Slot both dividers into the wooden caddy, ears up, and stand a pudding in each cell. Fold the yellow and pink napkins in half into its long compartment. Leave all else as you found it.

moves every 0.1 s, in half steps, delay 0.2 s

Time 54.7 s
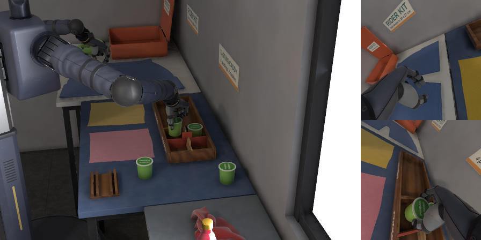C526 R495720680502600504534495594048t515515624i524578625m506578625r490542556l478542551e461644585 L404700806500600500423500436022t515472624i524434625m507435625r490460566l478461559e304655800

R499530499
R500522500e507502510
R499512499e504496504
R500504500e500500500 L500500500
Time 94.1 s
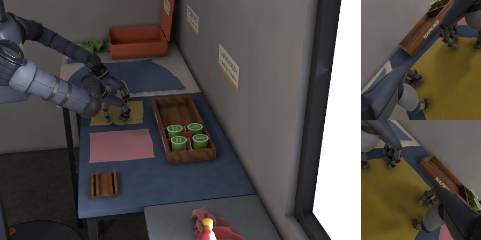C526 R428739732501600501593499536045t515517624i521567624m504586625r487573622l472575609e419682644 L424739776500600500401500515041t515483624i521428625m504424624r487428622l472426610e331657798

Rt500508499i500498500l500498500 Lm500503500r500503500l500503500
Rt500508499i500498500m500492499r500498500l500498500 Lt500493499i500505499m500503500r500503500l500503500
Ri500498500r500498500l500498500 Lt500495499i500505499m500503500r500503500l500503500
Rm500492500 L496514501i500505499m500503500r500503500l500503500
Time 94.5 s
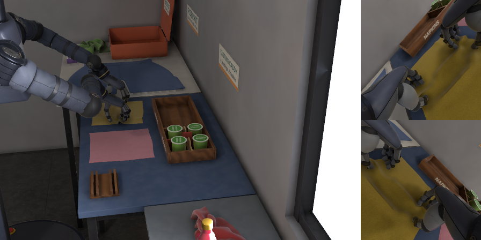C526 R429739733501600501593499536039t515521624i521565624m504585625r487571622l472573609e419682644 L425739776501600500401501516029t516474623i521431625m504428624r487432622l472430610e331657798

Rt501507499i500498500m500494500r500498500l500498500 Lt500496499
Rt501507499i500498500r500498500l500498500 Lt500497500i500506500m500502500r500502500l500502500
Rt501507499i500498500m500495500r500498500l500497500 Lm500502500
Rt500507499i500498500m500494500r500498500 Lt500498500m500502500r500502500l500502500
